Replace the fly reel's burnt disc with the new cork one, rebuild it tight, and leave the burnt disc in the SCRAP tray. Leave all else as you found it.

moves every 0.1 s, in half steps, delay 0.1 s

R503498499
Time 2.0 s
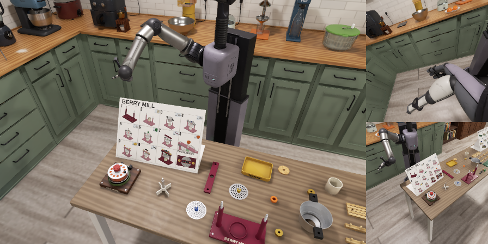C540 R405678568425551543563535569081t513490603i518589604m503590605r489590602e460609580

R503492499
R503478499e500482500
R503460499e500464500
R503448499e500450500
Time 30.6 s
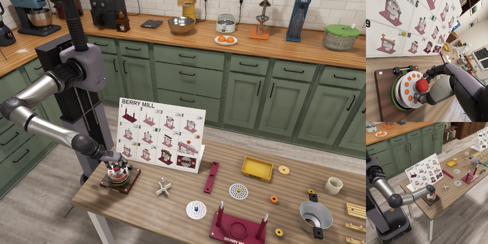C540 R425705422500600500598500519040t513513604i520566605m505565605r492534555e336637437

hold
Rt500507500i500493500m500492500
Rt500502500i500499500m500499500
Rt500509499i500496500m500496499r500500499
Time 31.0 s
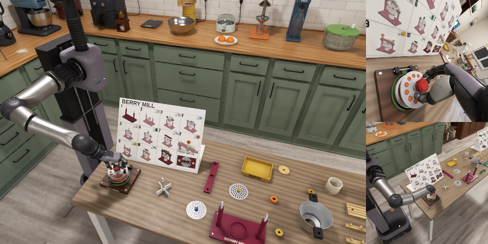C540 R424705422500600500598500519034t513516604i520563605m505562605r492534555e336637437

Rt500504500i500495500m500495500r500500501
Ri500495500m500495500r500500501
Rt500498500i500495500m500496500r500500501
Rt500504499i500498499m500499499r500500499
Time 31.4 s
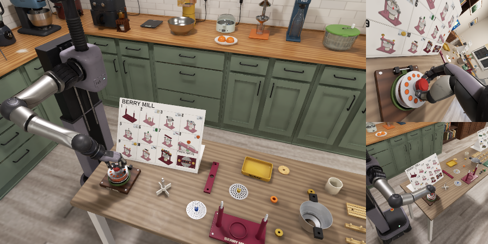C540 R425705422500600500598500519028t513518604i520558606m505558605r492534556e336637437

Rt501513497i499495499m500495498r500500498
Rt502522494i499492498m500492497r500500497
Rt502523493i499490497m499491496
R501498503500484500500i499489497m499490496r500500498
R499498502500452500500t502519494i499490497m499491497r500500498e532484489
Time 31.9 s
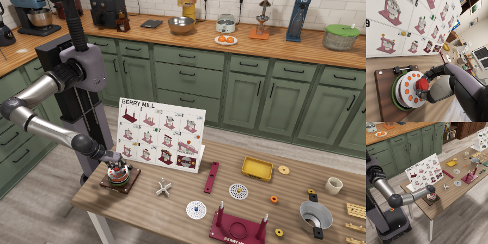C540 R424705422500600500598500520024t512521604i520557605m505558604r492534553e336637437

R499498502500420500500t502514496i499492498m500493498r500500498
R501498503500396500500t502515496i499491498m500492498r500500498
R502498504501380498500t502517495i499489497m500491497r500500498
R502498504501370498500t502519494i498488497m500489497r500500498
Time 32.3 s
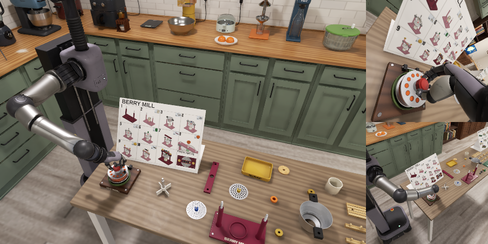C540 R424705421499600500577501564024t513522604i520558605m505558605r492534551e345633435

R502498504501366498500t502520494r500500498
R502498504500366500500r500501498
R501498503500366500500m500490496
R501498503500366500500
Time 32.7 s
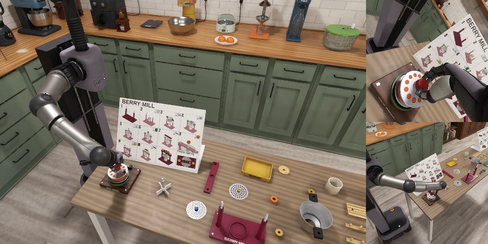C540 R425705421500600500506500600023t514521604i519557605m505557605r492534549e367631434

R500498504500368500500t500521493r500501499
R498498503497368501500
R499498502497368501500
R499498502497366501500
